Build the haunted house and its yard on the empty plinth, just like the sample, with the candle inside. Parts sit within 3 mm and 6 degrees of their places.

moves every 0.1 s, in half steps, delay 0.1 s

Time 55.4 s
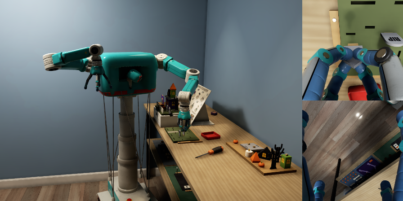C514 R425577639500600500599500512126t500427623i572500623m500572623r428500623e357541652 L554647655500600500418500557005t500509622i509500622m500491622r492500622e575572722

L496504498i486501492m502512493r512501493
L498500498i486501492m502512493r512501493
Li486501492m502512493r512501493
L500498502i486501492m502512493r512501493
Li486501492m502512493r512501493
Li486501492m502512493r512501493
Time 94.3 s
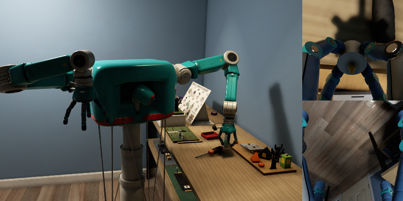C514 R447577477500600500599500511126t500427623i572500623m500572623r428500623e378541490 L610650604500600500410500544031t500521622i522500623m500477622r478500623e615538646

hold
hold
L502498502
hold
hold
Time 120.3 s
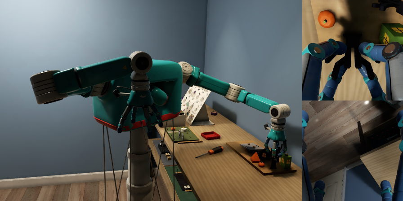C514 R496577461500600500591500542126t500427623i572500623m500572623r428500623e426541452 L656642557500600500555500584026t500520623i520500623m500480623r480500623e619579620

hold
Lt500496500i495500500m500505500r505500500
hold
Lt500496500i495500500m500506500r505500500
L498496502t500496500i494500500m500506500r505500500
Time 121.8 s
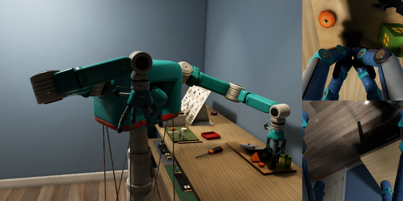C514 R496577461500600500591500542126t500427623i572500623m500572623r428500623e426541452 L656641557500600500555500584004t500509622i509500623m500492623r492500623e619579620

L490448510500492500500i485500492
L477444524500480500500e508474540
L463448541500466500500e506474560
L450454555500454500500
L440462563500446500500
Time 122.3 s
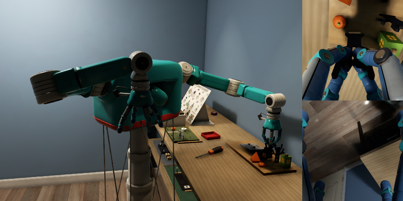C514 R496577461500600500591500542126t500427623i572500623m500572623r428500623e426541452 L650629563500600500538500593004t500509622i509500623m500492623r492500623e621574628

L437466567500442502500
L437480569500442502500
L437500569500442500500
L437516567500442500500
L438526565500442500500
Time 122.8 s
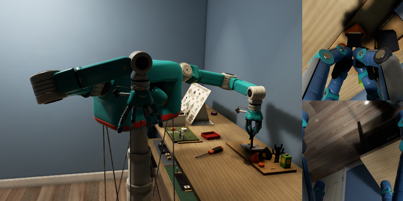C514 R496577461500600500591500542126t500427623i572500623m500572623r428500623e426541452 L633625581501600500485500599004t500509622i509500623m500492623r492500623e617569651

L438528565500444502500
L440526561500446502500
L450522553500454500500
L465516540500466500500
L479510524500478500500
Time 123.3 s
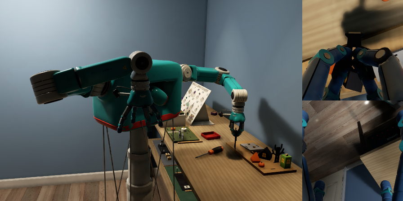C514 R496577462500600500591500542126t500427623i572500623m500572623r428500623e426541452 L618632597500600499442500581004t500509622i509500623m500492623r492500623e610563667

hold
L498498502
hold
hold
B497500502
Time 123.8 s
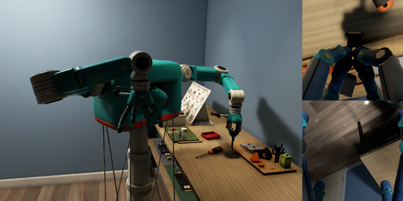C514 R496577461500600500591500542126t500427623i572500623m500572623r428500623e426541452 L616633599500600499436500577004t500509622i509500623m500492623r492500623e609561669

B487500510
B473499521
L494496509 B460500530
B450500536
R497496503 Li485499491m501515491r514499492 B444500546
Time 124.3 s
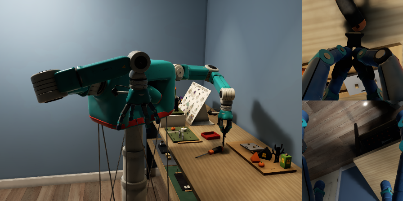C514 R492577471500600500588500547126t500427623i572500623m500572623r428500623e425541457 L605633616500600500432500573004t500509622i509500623m500492623r492500623e596561683

L500498500 B441501551
R502498501 Li485499491m501515491r514499492 B442501552
Li485499491m501515491r514499492 B448501553
Li485499491m501515491r514499492 B457502549
Li485499491m501515491r514499492 B468502543
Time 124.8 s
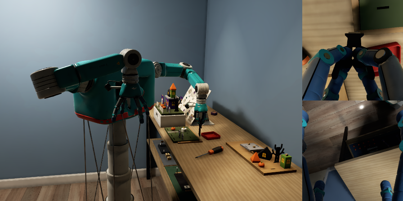C514 R485576494500600500581500558126t500427623i572500623m500572623r428500623e420541470 L577633652500600499423501564004t500509622i509500623m500492623r492500623e560561716

Li485499492m501515491r514499492 B481502533
Li485499492m501515491r514499492
Li485498491m501515491r514498492
R502500496 L504500497t500492496i485498491m501515491r514498492
L498496499i485498491m501515491r514498492
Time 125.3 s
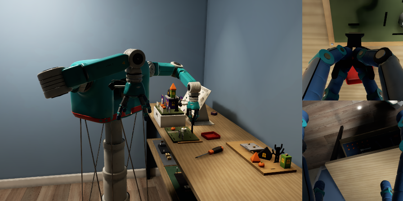C514 R489577499500600500577500563126t500427623i572500623m500572623r428500623e423541473 L570633663500600500419500559004t500509622i509500623m500492623r492500623e545561729

Li485498491m501515491r514498492
R496496503 Lt500492495i485498491m501515491r514498492
Li485498491m501515491r514498492
Li485498491m501515491r514498492
Li485498491m501515491r514498492
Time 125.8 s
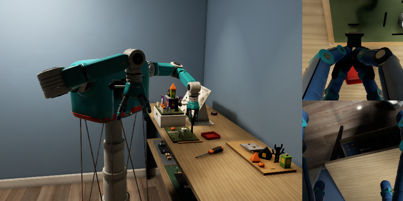C514 R488577499500600500577500563126t500427623i572500623m500572623r428500623e423541473 L570633663500600500419500558004t500509622i509500623m500492623r492500623e544561729

Li485498491m501515491r514498492
L498500499i485498491m501515491r514498492 B500500500
L499502497i485498491m501515491r514498492
L499504497i485498491m501515491r514498492
L498504499i485498491m501515491r514498492
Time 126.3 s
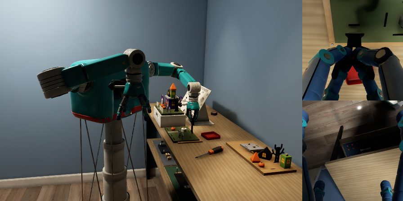C514 R488577500500600500577500563126t500427623i572500623m500572623r428500623e423541473 L570634663500600500419500558004t500509622i509500623m500492623r492500623e544562729

L496504498t500492496i485498491m501516491r514498492
L497504496i485498491m501516491r514498492
L499504497i485498491m501516491r514498492
L499506497i485498491m501516491r514498492
L499506497i485498491m501516491r514498492
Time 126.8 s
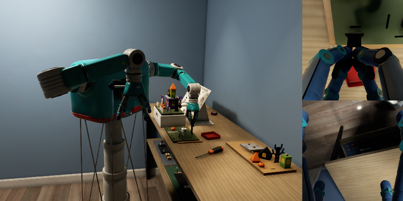C514 R488577500500600500577500563126t500427623i572500623m500572623r428500623e423541473 L570636662500600500419500558004t500509623i509500623m500492623r492500623e545564729

L499504497i485498491m501516491r514498492
L498502499i485498491m501516491r514498492
L498500499i485498491m501516491r514498492
Li485498491m501516491r514498492
Li485498491m501516490r514498492
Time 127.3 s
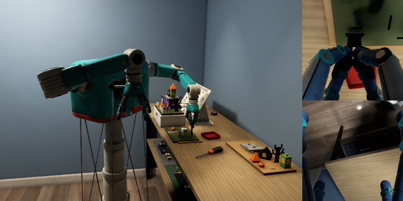C514 R488577500500600500577500563126t500427623i572500623m500572623r428500623e423541473 L569637662500600500419500558004t500509623i509500623m500492623r492500623e545565728

Li485498491m501516490r514498492
L496500504498500499500i485498491m501516490r514498492
L490502511496500498500i485498491m501516491r514498492
L488502510494500499500i485498491m501516491r514498492
L493498505i485498491m501516490r514498492
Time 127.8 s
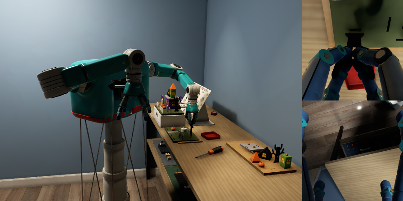C514 R488577500500600500577500563126t500427623i572500623m500572623r428500623e423541473 L568638663501600498419502558004t500509623i509500623m500492623r492500623e544564729

L496498503i485498491m501516490r514498492
Li485498491m501516490r514498492
Li485498491m501516490r514498492
Li485498491m501516490r514498492
Li485498491m501516490r513498492
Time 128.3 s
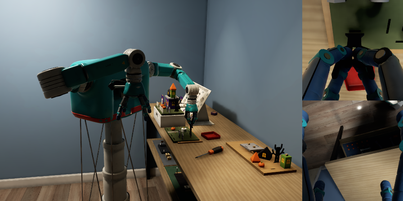C514 R488577500500600500577500563126t500427623i572500623m500572623r428500623e423541473 L568638663501600496419503558004t500509623i509500623m500492623r492500623e543563730

Li485498491m501516490r513498492
Li485498491m501516490r513498492
L500502500i485498491m501516490r513498492
L499506502i485498491m501516490r513498492
L499508502i485498491m501516490r513498492
